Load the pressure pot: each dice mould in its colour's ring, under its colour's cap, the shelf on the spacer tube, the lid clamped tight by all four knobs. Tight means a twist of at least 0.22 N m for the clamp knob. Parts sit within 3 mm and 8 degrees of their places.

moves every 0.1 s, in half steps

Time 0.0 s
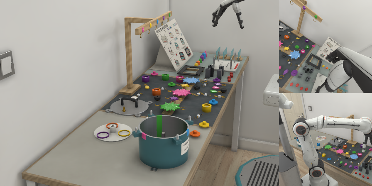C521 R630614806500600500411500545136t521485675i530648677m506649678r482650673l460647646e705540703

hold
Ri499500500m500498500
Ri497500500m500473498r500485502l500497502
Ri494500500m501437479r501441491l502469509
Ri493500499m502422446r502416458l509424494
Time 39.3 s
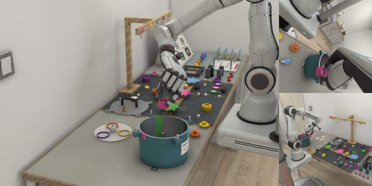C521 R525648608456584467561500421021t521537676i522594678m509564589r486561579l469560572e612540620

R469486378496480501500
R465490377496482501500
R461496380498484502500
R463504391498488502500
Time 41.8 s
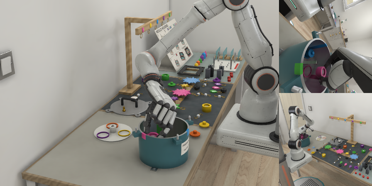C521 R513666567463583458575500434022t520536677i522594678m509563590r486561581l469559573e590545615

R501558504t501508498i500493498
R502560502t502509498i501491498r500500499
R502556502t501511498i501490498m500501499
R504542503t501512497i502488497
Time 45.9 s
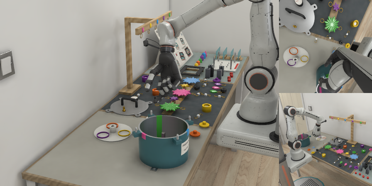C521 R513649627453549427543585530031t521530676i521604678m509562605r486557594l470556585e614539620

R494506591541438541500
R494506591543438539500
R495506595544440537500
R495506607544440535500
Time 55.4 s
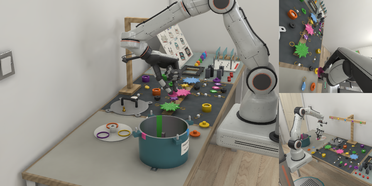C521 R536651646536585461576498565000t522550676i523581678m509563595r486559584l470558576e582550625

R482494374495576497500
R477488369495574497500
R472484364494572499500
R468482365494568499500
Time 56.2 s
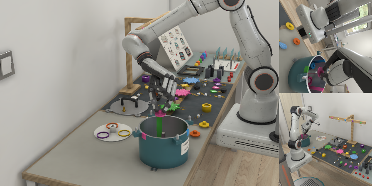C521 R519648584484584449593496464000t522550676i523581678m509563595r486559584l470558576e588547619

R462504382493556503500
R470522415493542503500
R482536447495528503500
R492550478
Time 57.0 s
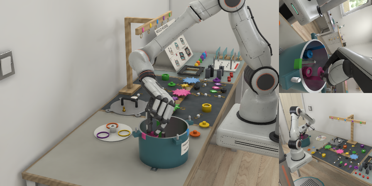C521 R513661568470583453580495440000t522550676i523581678m509563595r486559584l470558576e587547615

R502498502500500502500
hold
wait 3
R504498503
hold
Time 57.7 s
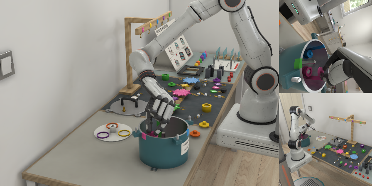C521 R512661568470583453580495440000t522550676i523581678m509563595r486559584l470558576e587547615

hold
R502498502
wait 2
R502520502
R502540502
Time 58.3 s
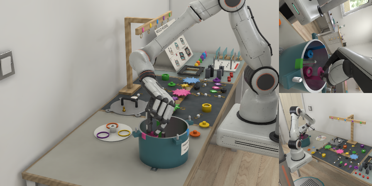C521 R512662568470583453580495440000t522550676i523581678m509563595r486559584l470558576e586547615

R502554502
R502556502
R502550502
R502534502t502504499m500500499r500500499
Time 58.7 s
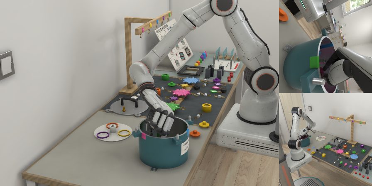C521 R512675568470583453580495440000t522550676i523581678m509563595r486559584l470558576e579551615

R502516500
R504506501
hold
hold
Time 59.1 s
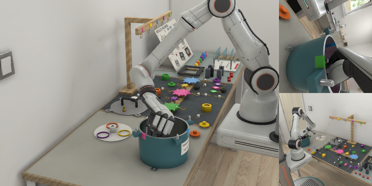C521 R512677568470583453580495440000t523550676i523581678m509563594r486559584l470558576e578552615

hold
hold
Rt500502499i500498499
Rt499500500i500499500
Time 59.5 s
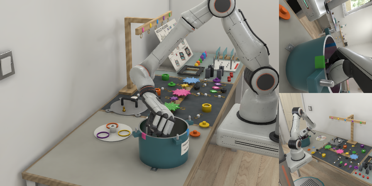C521 R512677568470583453580495440000t523550676i523581678m509563594r486559584l470558576e578552615

Rt500499500i500501500
Rt500498500i500502500
Rt501498500i500503500
Rt501497500i500503500
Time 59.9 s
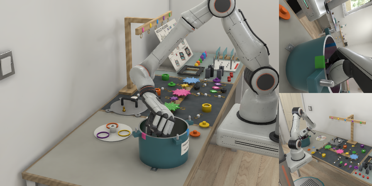C521 R512677568470583453580495440003t522548676i523583678m509563594r486559584l470558576e578552615

Rt500492500i499509500m500500503r500499503l500499502
Rt499487500i498514500m500498505r500501505l501497504
Rt499483500i499518500m500498506r500500505l501497504
Rt499481500i499519500m500498506r499501504l501498504
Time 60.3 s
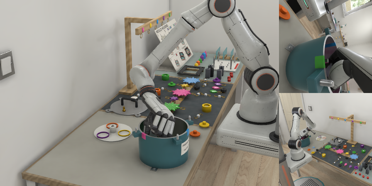C521 R512677568470583453580495440026t522533676i522600678m509561600r486559589l470555580e578552615

Rt499484500i499516500r499500503
Rm500501505r500500503l500500502
Rt500495500i500505500l500500502
Rr500499502l500501502
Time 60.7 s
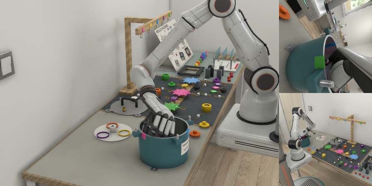C521 R513677568470583453580496440044t521521677i521612678m509561605r486559592l470554583e578552615

Rt500498500
Rt500498500r500499501
Rr500499501
Rt500497500
R500482502
R500452502
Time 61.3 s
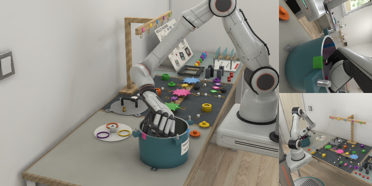C521 R513674568470583453580495440045t523521677i521613678m509562605r486557594l469555584e579551615

R502426502t499497500
R502408502t498497500
R501412506502496502500t498497500
R503422517501490504500
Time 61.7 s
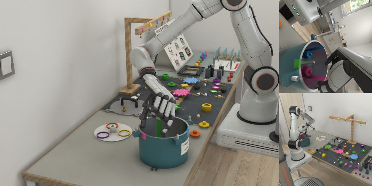C521 R513659569469583453580497440047t522519677i521613678m509562605r486557594l469555584e589546615

R510442541501474506500t499500500
R518458575502456511500t500502500
R522472602504444513500
R524482617504438509500
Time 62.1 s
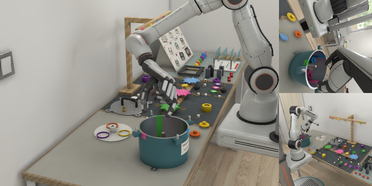C521 R517648586478581445596506472047t521519677i521613678m509562605r486557594l469555584e591545618

R524492623504438501500
R526500625505444493500
R527508620507450487500
R524512603507462483500
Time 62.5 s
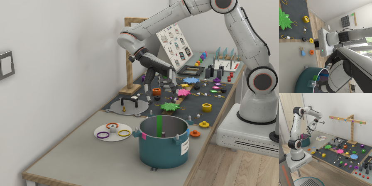C521 R523648612504582443599502511046t521520677i521613678m509562605r486557594l469555584e582549623

R517512569507476485500
R510506533506488491500
hold
hold
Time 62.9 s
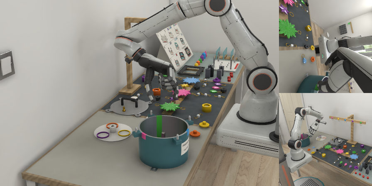C521 R525649619513583445598497518046t521520677i521613678m509562605r486557594l469555584e578552625

hold
B497498500
B487492500
B473484500
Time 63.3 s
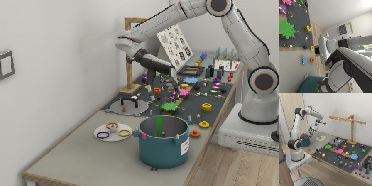C521 R529650619514583446598496518046t521520677i521613678m509562605r486557594l469555584e580552625

B461477500
B455474500
B455473501
B461477501
